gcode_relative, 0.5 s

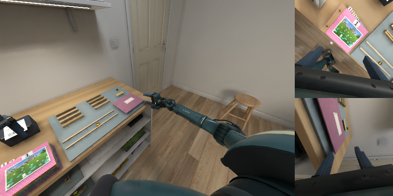R 667 -219 58, 83 51 -22, 19 12 97, 56. L 375 326 219, 9 14 -99, 87 -50 1, 108. Base. Camera 111 -30 511, 75 -27 -61, -34 -94 0

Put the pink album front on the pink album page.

T1 G91 G1 X4.4 Y7.9 Z-3.0 A0.3 B-0.1 C-0.7 S55.9
